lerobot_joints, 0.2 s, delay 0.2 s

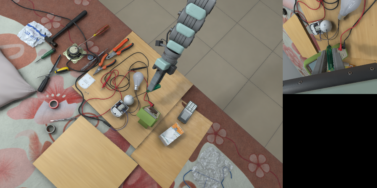R joints -18 -12 -7 21 -17 -2 -72, 278 125 155, 60 21 -77, -79 0 -61, 17. Torso joints 454. Base. Camera 601 297 1013, -29 -19 -94, -77 62 11
{"j1.pos": -18.0, "j2.pos": -12.3, "j3.pos": -6.8, "j4.pos": 20.8, "j5.pos": -17.0, "j6.pos": -2.5, "j7.pos": -72.4, "grip.pos": 15, "t1.pos": 453.8, "forward.pos": 0.0, "left.pos": 0.0, "turn_left.pos": 0.0}

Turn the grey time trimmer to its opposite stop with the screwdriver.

{"j1.pos": -3.5, "j2.pos": -12.4, "j3.pos": -9.3, "j4.pos": 18.6, "j5.pos": -13.7, "j6.pos": 2.1, "j7.pos": -67.3, "grip.pos": 1, "t1.pos": 453.8, "forward.pos": 0.0, "left.pos": 0.0, "turn_left.pos": 0.0}
